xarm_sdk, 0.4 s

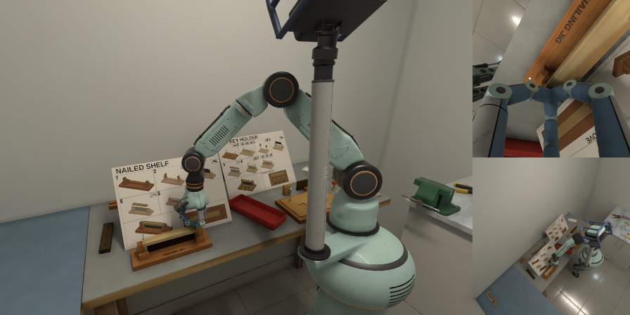R 235 470 81, -1 4 -100, 100 10 -1, 0, tips 0 -7 129, 6 2 129, -5 3 130. Base. Camera -523 680 634, 84 -41 -35, -44 -90 0
arm.set_servo_cartesian([234.8, 469.5, 80.9, -179.4, -2.2, 95.5])
arm.set_gripper_position(0)
arm.move_thumb(0.0, -6.8, 128.9)
arm.move_index(6.4, 2.2, 129.4)
arm.move_middle(-5.3, 2.6, 129.6)
base.move(0.0, 0.0, 0.0)

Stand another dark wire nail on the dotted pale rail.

arm.set_servo_cartesian([234.2, 469.2, 76.4, -179.3, -1.9, 95.5])
arm.move_thumb(0.0, -3.8, 129.1)
arm.move_index(0.3, 0.2, 127.1)
arm.move_middle(0.3, -0.5, 127.3)
base.move(0.0, -0.2, 0.0)
